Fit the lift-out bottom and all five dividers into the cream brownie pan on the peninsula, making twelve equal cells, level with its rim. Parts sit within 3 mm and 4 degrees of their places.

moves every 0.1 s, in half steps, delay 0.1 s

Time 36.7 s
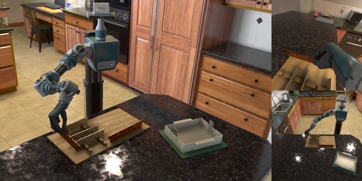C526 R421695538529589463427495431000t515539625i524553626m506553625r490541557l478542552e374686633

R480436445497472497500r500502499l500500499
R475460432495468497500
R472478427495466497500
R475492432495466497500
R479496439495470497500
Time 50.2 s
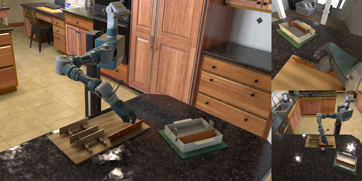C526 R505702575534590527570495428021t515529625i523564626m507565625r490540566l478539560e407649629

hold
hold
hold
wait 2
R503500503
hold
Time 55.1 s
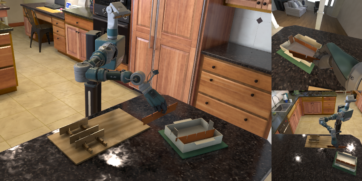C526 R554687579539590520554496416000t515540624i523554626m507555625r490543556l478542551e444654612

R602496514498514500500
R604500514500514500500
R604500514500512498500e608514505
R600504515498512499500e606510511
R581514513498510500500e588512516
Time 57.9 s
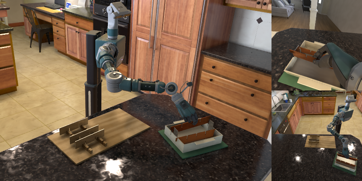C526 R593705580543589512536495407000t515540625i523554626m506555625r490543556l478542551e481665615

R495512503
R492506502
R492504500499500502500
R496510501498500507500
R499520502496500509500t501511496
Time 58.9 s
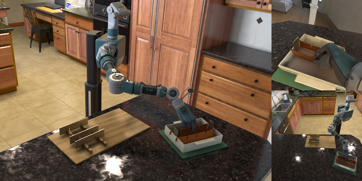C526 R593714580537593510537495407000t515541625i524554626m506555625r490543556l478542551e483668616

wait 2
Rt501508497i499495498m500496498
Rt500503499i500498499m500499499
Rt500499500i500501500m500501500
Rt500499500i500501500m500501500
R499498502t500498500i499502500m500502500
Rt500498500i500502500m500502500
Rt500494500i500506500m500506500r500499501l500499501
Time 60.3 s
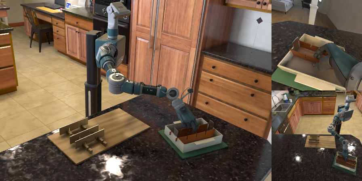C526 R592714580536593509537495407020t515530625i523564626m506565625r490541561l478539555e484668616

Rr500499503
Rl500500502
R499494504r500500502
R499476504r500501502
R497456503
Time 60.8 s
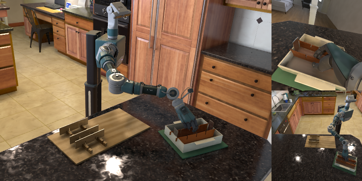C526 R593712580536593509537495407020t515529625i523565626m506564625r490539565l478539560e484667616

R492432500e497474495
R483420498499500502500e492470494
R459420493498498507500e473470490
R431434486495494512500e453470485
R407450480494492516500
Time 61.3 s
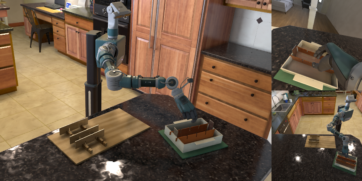C526 R585695578532594508539494408020t515529625i523565626m506564625r490540566l478539560e477660614

R398468478494492518500
R396482480494492518500
R396490480492492518500
R394494478492492518500
R394496478492492518500
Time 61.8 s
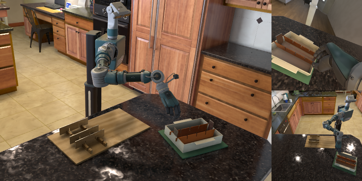C526 R557690572517599503546495411020t515529625i523565626m506564625r490540566l478539560e457656611

R394498478492492518500
R394500478492492518500
R394498478492492518500
R394498478492490518500
R394498478490492519500
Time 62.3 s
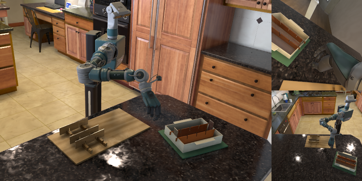C526 R529690565501600496553497415020t515529625i523565626m506564625r490540566l478539560e437652614

R394498478490492517500
R394498480490492517500e430488525
R394498478490492517500e433490529
R394498478490492517500e434486533
R394500478490492517500e440482533
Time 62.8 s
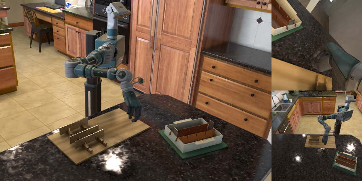C526 R502690559486598487559497420020t515529625i523565626m506564625r490540566l478539560e419648621

R392500481490492517500e439484537
R394500478490492517500e442490539
R394500478488492517500
R394502478487492515500
R396512480487492515500
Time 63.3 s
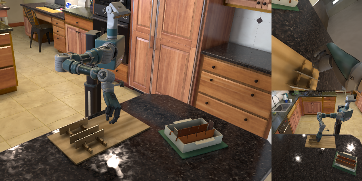C526 R473691552473593475565499424020t515529625i523565626m506564625r490540566l478539560e404645631

R401526481489492515500
R420542484491494513500
R442552489492496508500e480508519
R468554495
R487544499499498502500
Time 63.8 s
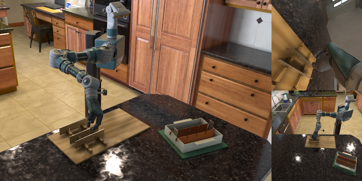C526 R454701548467588467569499428020t515529625i523565626m506564625r490540566l478539560e396644639

R499526502
hold
R503500503
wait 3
R502500501
R504500501
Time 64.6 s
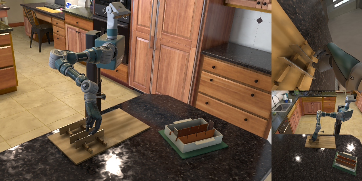C526 R454705548466588467569500428020t515529625i523565626m506564625r490540566l478539560e397644638

hold
hold
hold
R499518502500502500500
R497536503
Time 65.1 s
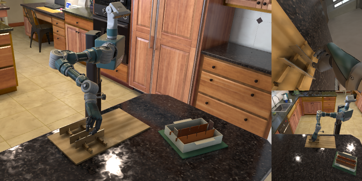C526 R454705548466588467569500428020t515529625i523565626m506564625r490540566l478539560e397644638

R496540501
R499532502
R500520502
hold
hold
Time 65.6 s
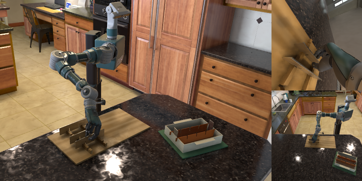C526 R454713548466588467569500427020t515529625i523565626m506564625r490540566l478539560e398646637

hold
Rt500506499i500493499m500495500
hold
Rt500505500i500494500m500495500
Rt500503500i500496500m500495500
Rt500503500i500495500m500495500
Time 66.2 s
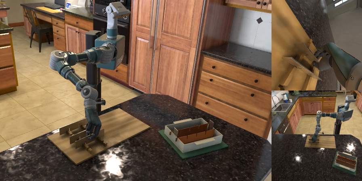C526 R454713548466588467569500427008t515535624i523557626m506558625r490540566l478539560e398646637

Rt500504500i500495500m500495500
Rt500504500i500495500m500495500
Rt500504500i500497500m500496500
Rt500503499i499498499m500499499
Rt500507497i499496498m500498498r500500497l501501498
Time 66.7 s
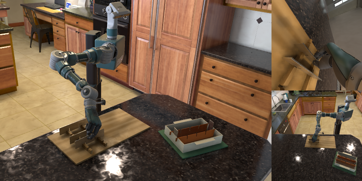C526 R454713548466588467569500427000t515538625i524553626m506553626r490540566l478539560e398646637

hold
Rt501508497i499495498m499496498r500500497l501500497
Rr500500497l500500498
Rr500500497l500500498
Rr500500497l500500498
R501486504
R501468504r500501498l500501498e500500500
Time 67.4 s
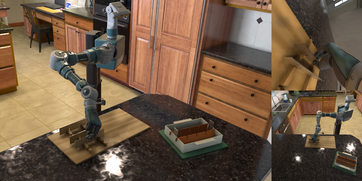C526 R454712548466588467569500427000t515538624i524553625m506553625r490540560l479540555e398645637

R501444504e495498505
R505424503
R520414505500496500500r499501499l500501498
R548416511500490500500
R576430516499484502500
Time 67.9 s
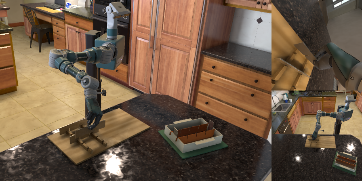C526 R458694549467588466571500430000t515538624i524553625m506553625r490542558l478541552e397643638

R596452522499478502500
R607472523499476502500
R611484524498474500500e545516458
R611492524498474500500
R609496525498474500500
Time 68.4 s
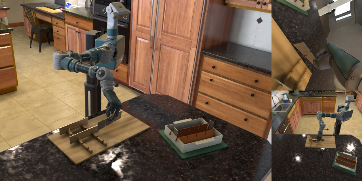C526 R484687554474587459584500446000t515538624i524552625m506553625r490542558l478541552e407644629

R609498527498474500500
R609498527498474500500
R609498525498474500500
R607500525498474500500
R607500525498474500500
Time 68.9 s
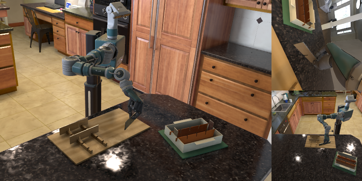C526 R513687559483586452594501467000t515538624i524552625m506553625r490542558l478541552e422648619

R607498525498474500500
R607498525498474500500
R607498525496474499500
R607498525496476499500
R607496525496476499500
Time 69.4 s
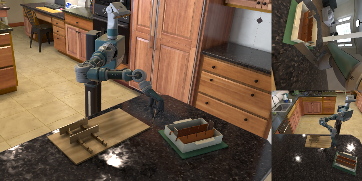C526 R542687564494585448599501489000t515538624i524552625m506553625r490542558l478541552e443654613

R607496525498474500500
R605498526498474500500e587510493
R605498524498474499500e588506499
R605494524496474499500e590508505
R605498526496474499500e599516511
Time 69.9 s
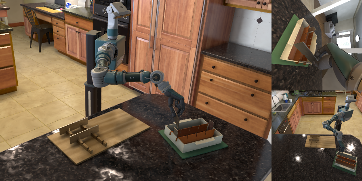C526 R570687570506584447599501512000t515538624i524552625m506553625r490542558l478541552e466657612

R607498525498474499500t500508498i499495498m500497499r500501499e601514519
R605502524498474499500e603510524
R605506524498476499500e603502533
R596514522496478499500e602506539
R581524519496480499500e590510542
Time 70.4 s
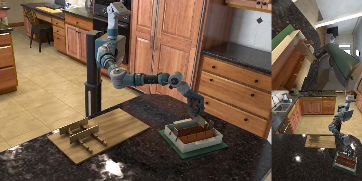C526 R598689575518583448594501534000t515539624i524552625m506553626r490542557l478541552e492659619

R555536515498486499500e564512534
R525540508e533514519
R503532505500498498500e512518507
hold
R497500505
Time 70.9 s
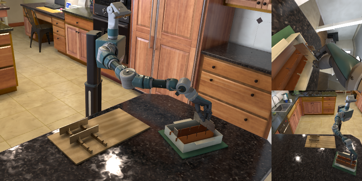C526 R606697577522583448591501540000t515539624i524552625m506553626r490542557l478541552e500662623

R499496504
hold
hold
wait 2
R493496506
hold
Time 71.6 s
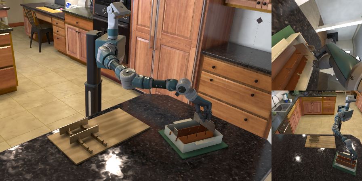C526 R606697577522583448591501540000t515539624i524552625m506553626r490542557l478541552e500662623

R495496503
hold
hold
R497498505501500496500
R499500502502498493500
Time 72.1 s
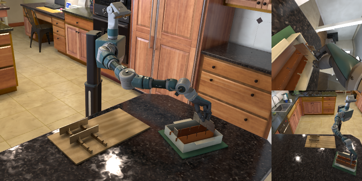C526 R606697577522583448591501540000t515539624i524552625m506553626r490542557l478541552e499663622

R497504503502498493500
R499508504501498494500
R499516504
R499522504500500498500
R498518507
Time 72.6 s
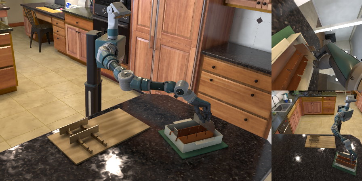C526 R606700577527582450591496542000t515539624i524552625m506553626r490542557l478541552e498665622

R496510507
R494504510
R494502510
R497504505505500503500
R498512500510500506500
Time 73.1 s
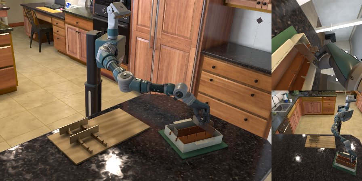C526 R606703578527582450591496541000t515539624i524552625m506553626r490542557l478541552e497666622

R500518500509500504500
R498520500507500502500
R497520503504500501500t502508498m500495498
R499520502504500501500
R498526500505500503500
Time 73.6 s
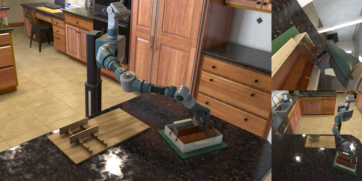C526 R606708577524586456591495541000t515538624i524552625m506553626r490542557l478541552e501668625

R499530502
R499520502502500501500
hold
hold
hold
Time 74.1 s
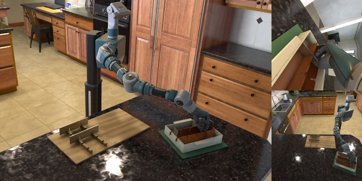C526 R607713577523588458591495541000t515538625i524552625m506553626r490542557l478541552e504669627

Rt501506498i499496499m500497498
Rt500502500i500499500m500499500
Rt500499500i500501500m500501500
Rt500499500m500501500
Rt500498500i500502500m500502500
Rt500498500i500503500m500503500
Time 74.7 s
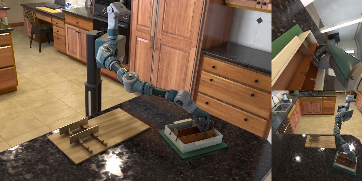C526 R607713577523588458591496541003t515536625i524554626m507554626r490542557l478541552e504669627

Rt500495500i500506500m500507500r500499501l500499501
Rt500493500i500509500m500509500r500498503l501498503
Ri500508500r500498507l501498503
Rl501499505
Rr500500504
